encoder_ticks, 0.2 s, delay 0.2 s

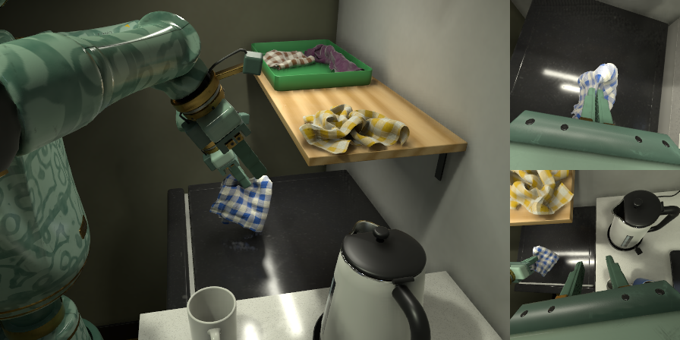R joints 140 53 -118 126 -114 78 40, 459 -209 377, 53 9 -85, 17 -99 0, 40. L joints 102 28 -119 111 74 -74 -63, 505 108 155, 51 -2 -86, -3 -100 1, 3. Torso joints 405. Base. Camera 348 -768 679, 18 86 -48, 98 -21 -1
3638,2654,702,3481,752,2939,2509,40,3211,2363,697,3311,2889,1205,1330,3,405,0,0,2048

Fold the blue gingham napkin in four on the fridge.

3638,2654,702,3481,752,2939,2509,40,3180,2406,726,3313,2833,1307,1257,2,405,0,0,2048
